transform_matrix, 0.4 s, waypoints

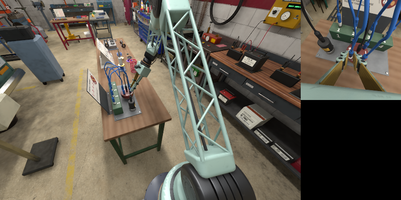R 848 56 931, -7 59 -81, 99 12 0, 18. Camera 55 181 1585, 65 -25 -72, -36 -93 0
matrix: -0.092 0.993 -0.073 0.848 0.802 0.117 0.586 0.056 0.591 -0.005 -0.807 0.931; gripper: 0.018

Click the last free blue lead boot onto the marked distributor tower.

matrix: -0.093 0.993 -0.070 0.849 0.804 0.116 0.584 0.058 0.588 -0.002 -0.809 0.905; gripper: 0.000
